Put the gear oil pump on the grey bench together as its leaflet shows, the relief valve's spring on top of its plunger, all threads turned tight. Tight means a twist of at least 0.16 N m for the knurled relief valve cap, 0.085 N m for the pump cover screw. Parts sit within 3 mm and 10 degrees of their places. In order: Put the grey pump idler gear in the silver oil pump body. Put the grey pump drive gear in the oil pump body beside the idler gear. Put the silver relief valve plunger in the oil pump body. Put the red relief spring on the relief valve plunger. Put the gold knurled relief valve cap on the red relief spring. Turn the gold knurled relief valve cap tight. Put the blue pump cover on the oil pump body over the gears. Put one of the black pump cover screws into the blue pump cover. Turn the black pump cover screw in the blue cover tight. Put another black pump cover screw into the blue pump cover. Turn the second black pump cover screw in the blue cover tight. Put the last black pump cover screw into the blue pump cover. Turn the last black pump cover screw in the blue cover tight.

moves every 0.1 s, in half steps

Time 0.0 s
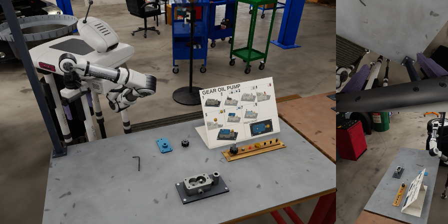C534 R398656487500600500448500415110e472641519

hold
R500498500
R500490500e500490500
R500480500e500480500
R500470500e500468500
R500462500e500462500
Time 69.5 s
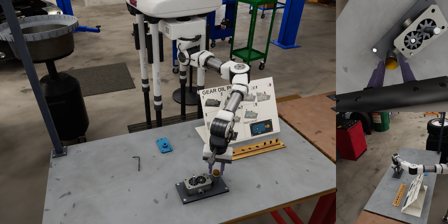C534 R545701434500600500402500521034e580631517

R502500499500412500500
R500500500500388500500
R500500500500382500500
R500500500499382498500
R500500500499382498500
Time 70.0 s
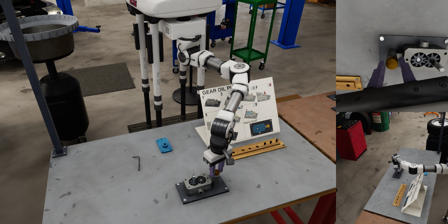C534 R545702434500600500422500438034e580630517

R500500500500382500500
R500500500500382500500
R500500500500382500500
R500500500499384498500
R500500500499384498500
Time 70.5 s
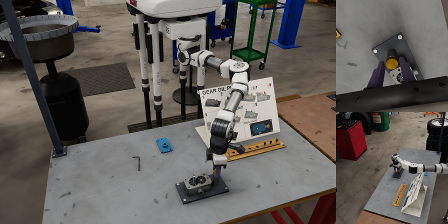C534 R545702434500600500511500401034e580629517

R500500500499382498500
R500500500498382501500
R500500500498382499500
R500498500499382498500
R500498500500382500500
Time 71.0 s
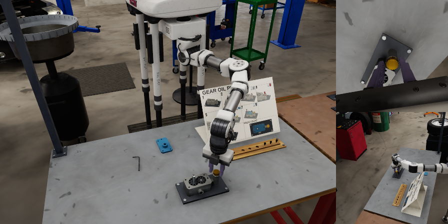C534 R545701434500600500590500457034e579626516

R500500500500382500500
R501502502500390500500
R500500500499428498500
R500500500499470498500
R500500500500494500500
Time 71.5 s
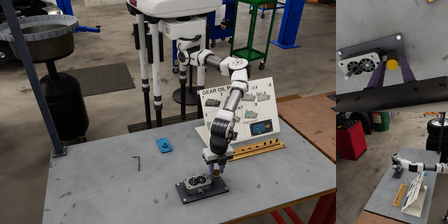C534 R545701434500600500596500528034e579625516

R500500500
hold
R500500500500502500466
hold
R500500500
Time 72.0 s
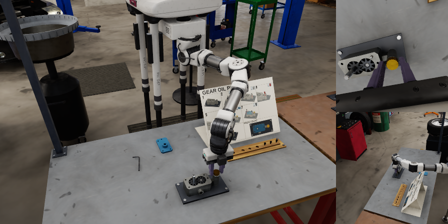C534 R545701434500600500596500528034e579625516

hold
hold
hold
hold
hold
R500500500500524500500
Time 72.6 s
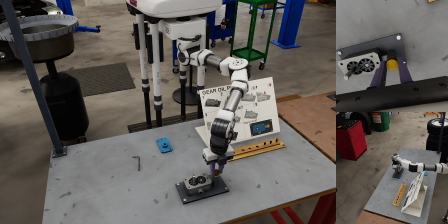C534 R545702435500600500596500528026e579625516

R500500500500568500500
R500500500501604502500
R498500501501618502500
R498500501501620502500
R498500501501620502500
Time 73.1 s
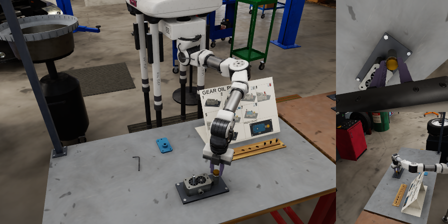C534 R545702435501600500587499450026e580627517

R498500501501620502500
R498500501502620501500
R498500501502610501500
R498500501502592501500
R496500501502580501500
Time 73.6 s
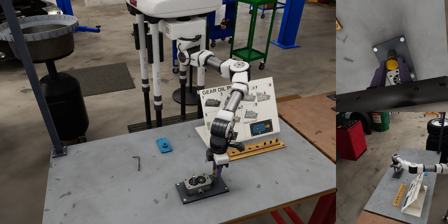C534 R545702434501600499509499400026e580628517

R496500501502574501500
R496500501502574501500
R496500501502574501500
R496500501502574501500
R496500501502572501500
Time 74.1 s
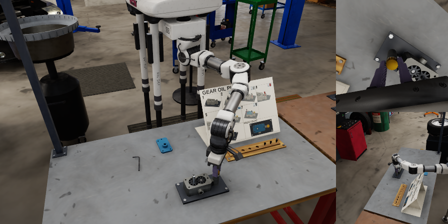C534 R545702434501600499448500415026e580630517

R497500503502572501500
R499500502502574501500
R499500502502576501500
R498500501502574501500
R500500500500480500500
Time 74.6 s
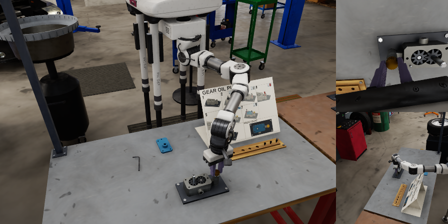C534 R545702434500600500408500461026e580631517

hold
hold
hold
hold
R500500500500512500500
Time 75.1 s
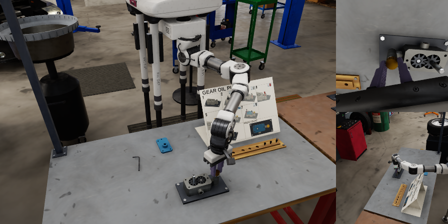C534 R545702434500600500418500443026e580630517

R500500500500528500500
R500500500500538500500
R500500500500538500500
R500500500500526500500
hold
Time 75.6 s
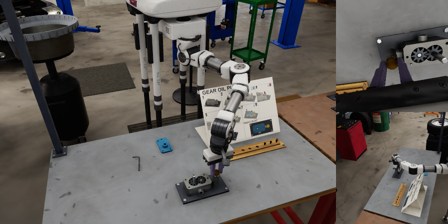C534 R545702434500600500406500465026e580631517

hold
hold
R500500500500502500516
hold
hold
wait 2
